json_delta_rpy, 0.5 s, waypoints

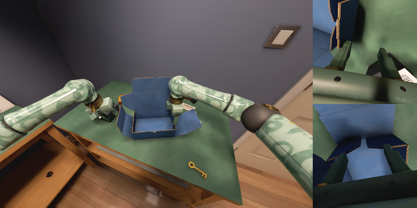R 546 -106 88, -2 -1 -100, -100 -8 2, 69. L 528 219 117, 16 -28 -95, -6 96 -29, 52. Base. Camera 163 -1 541, 74 -2 -67, -2 -100 0

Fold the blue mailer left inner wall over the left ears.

{"right": {"position": {"x": -0.6, "y": -0.5, "z": -9.7}, "rotation": {"roll": 0.1, "pitch": 1.0, "yaw": 0.0}, "grip": 0.64}, "left": {"position": {"x": 4.8, "y": -75.3, "z": -0.8}, "rotation": {"roll": -0.1, "pitch": 0.1, "yaw": 0.0}, "grip": 0.58}, "base": {"forward": 0.1, "left": 0.0, "turn_left": 0.0}}
